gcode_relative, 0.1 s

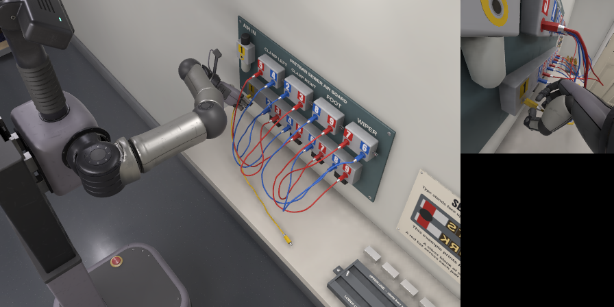R 589 -19 141, 64 -5 -76, 1 -100 7, 8, tips 15 24 91, 15 55 92, 5 36 62, -8 34 55. Base. Camera -103 -914 1269, 36 52 -77, 80 -60 -4

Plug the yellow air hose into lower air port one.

G91 G1 X0.3 Y0.2 Z0.1 A0.0 B0.0 C0.0 S7.7
